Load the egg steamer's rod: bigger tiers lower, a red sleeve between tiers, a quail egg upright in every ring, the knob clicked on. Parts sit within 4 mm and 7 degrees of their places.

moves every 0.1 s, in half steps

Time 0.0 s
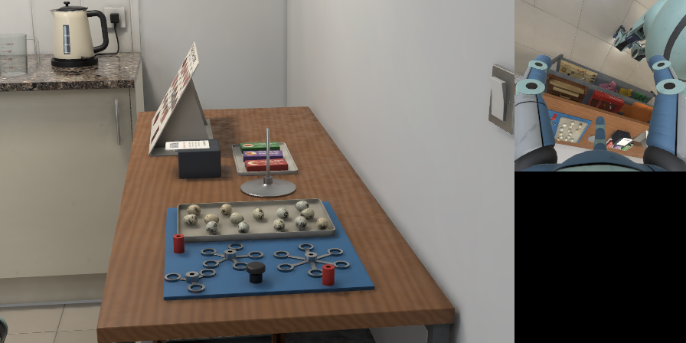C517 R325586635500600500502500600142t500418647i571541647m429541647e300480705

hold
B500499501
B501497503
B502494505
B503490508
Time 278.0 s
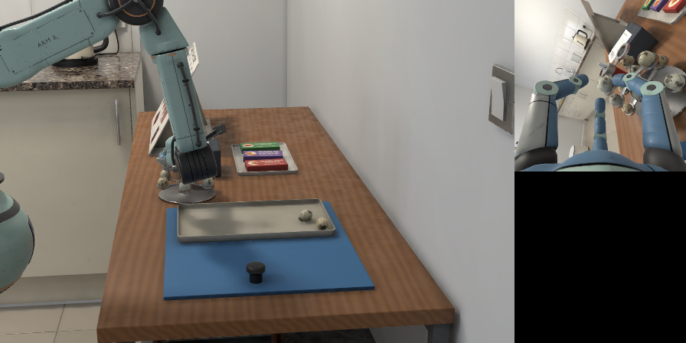C517 R450620696483509598503600492042t500471647i525515646m475514646e437531635

R459500509503550501500
R460500515503552501500
R465502519503550501500
R469502519503546501500
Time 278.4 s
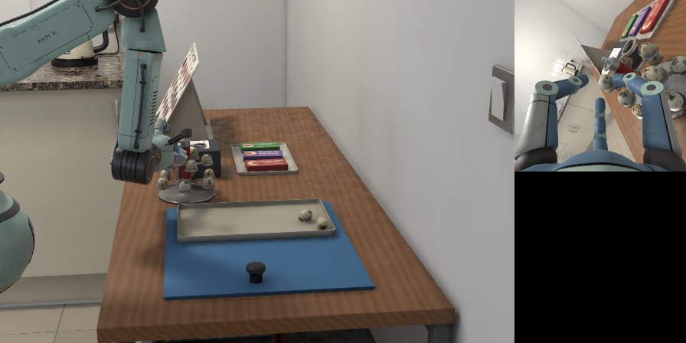C517 R443620698517507598500600493042t500471647i525515646m475514646e434530644

R476500507503534501500
R483496492502520499500t500501500i500499500m501500500
R485488467501508502500t500500501
R485482448501498506500t500501500m500501500
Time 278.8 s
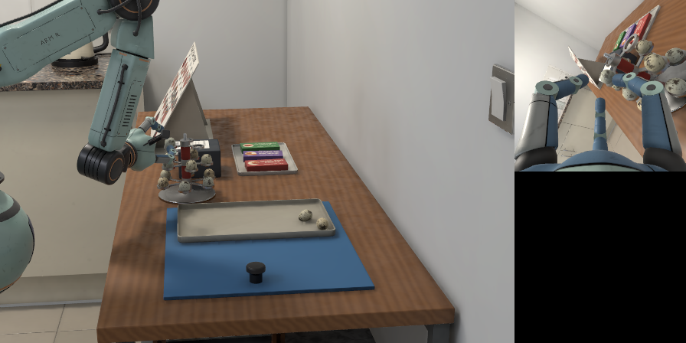C517 R438619697538506592498600495041t500472647i525514646m475514646e433532649

R494482445504490514500t500504499i496498499m504497499
R513484452505482523500t500501499i500501500m499500500
R538488463503476531500t500504499i497498499m504498499
R563490468501472539500t500499501i500500501m500500501
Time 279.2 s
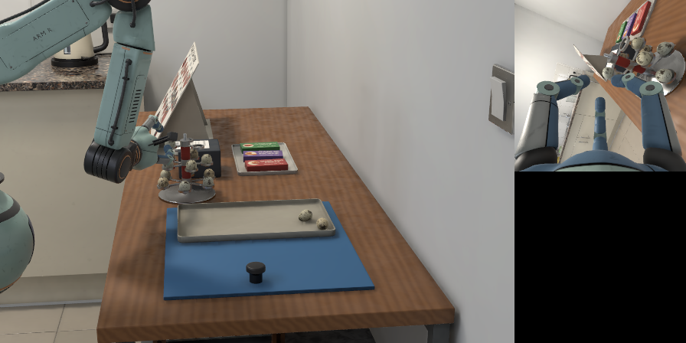C517 R440616687525508596482598496038t500474646i523514646m476514646e434525633

R582494473493466549500
R595498475482462555500
R599500474470464554500t500499500
R599502477459468551500
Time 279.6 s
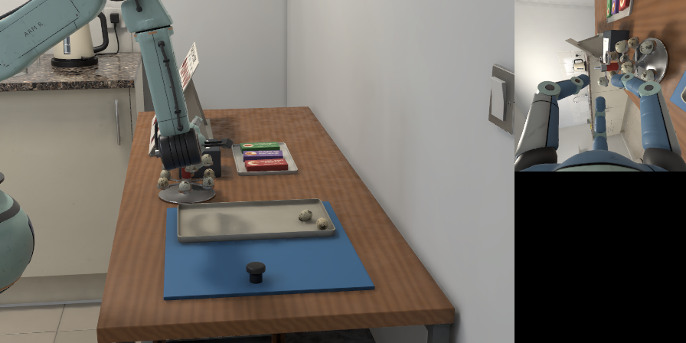C517 R458616680492523597450583476038t500473647i523514647m477514647e432520624

R597502478448478546500
R592506478439486538500
R589508476431498526500
R586510473428508514500
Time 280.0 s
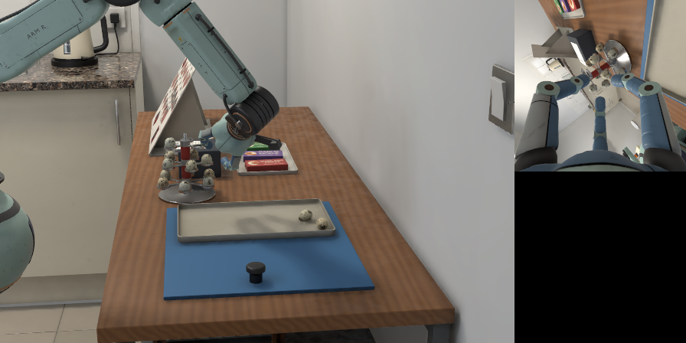C517 R478618674470557577435546440038t500473647i523514647m477514647e434523626

R584512469430520501500
R581516467433530490500
R575520465440538478500
R573526462448544469500
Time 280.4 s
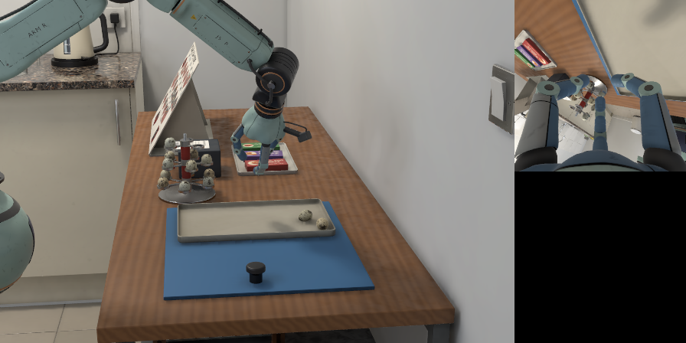C517 R496623665486588545423518439038t500473647i523513647m477513647e432521631

R571536459459546460500
R568546458469548453500
R557556467481544453500
R546562479489534460500
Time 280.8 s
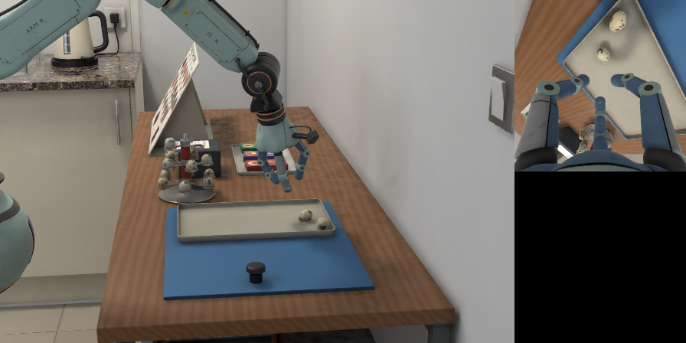C517 R513632656526594520413532462038t500473647i523513647m477513647e430519634

R530556491495522473500
R516542499499510487500
R504524500499504494500
hold
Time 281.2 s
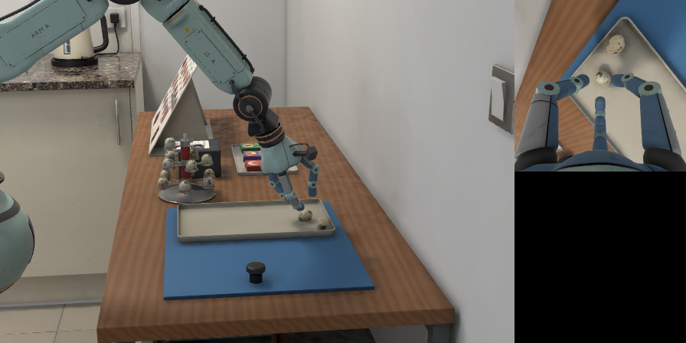C517 R518641654540590515415543470038t500473647i523513647m477513647e432523636

hold
hold
hold
R510510505501500502500
